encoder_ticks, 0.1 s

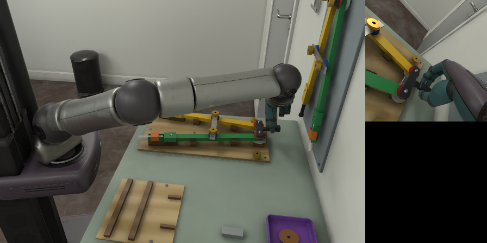R joints 38 63 68 53 -24 70 -72, 694 -24 58, 11 -3 -99, 27 96 0, 14, tips 15 33 124, 24 62 125, 6 62 125, -10 42 56, -22 42 51. Torso joints 492. Base. Camera 334 -785 593, 9 83 -54, 99 -12 -1
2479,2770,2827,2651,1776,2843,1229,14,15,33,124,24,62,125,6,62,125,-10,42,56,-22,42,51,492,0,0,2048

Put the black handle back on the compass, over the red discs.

2479,2770,2827,2651,1776,2844,1229,18,15,30,124,24,65,125,7,66,125,-10,42,56,-21,41,51,492,0,0,2048
